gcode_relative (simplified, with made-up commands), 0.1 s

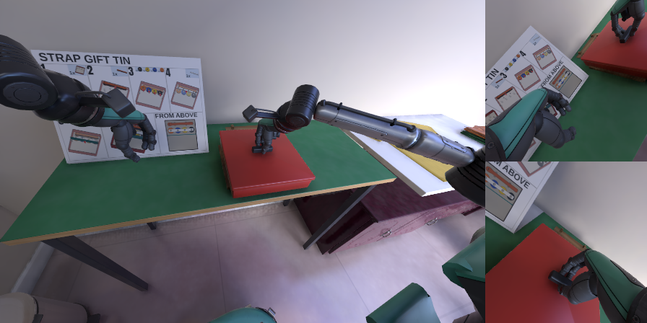R 540 -276 69, 2 0 -100, 98 -18 2, 12, tips 15 34 124, 25 60 126, 5 61 125, -10 43 56, -22 42 51. L 548 59 122, 0 0 -100, -86 52 0, 30, tips 15 -24 124, 24 -70 125, 6 -69 125, -10 -40 66, -21 -39 60. Base. Head -22 30. Camera 191 -34 393, 65 -33 -69, -37 -93 9

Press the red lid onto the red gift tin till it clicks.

T1 G91 G1 X0.8 Y0.0 Z-3.4 A0.2 B-0.1 C0.1 S0.0
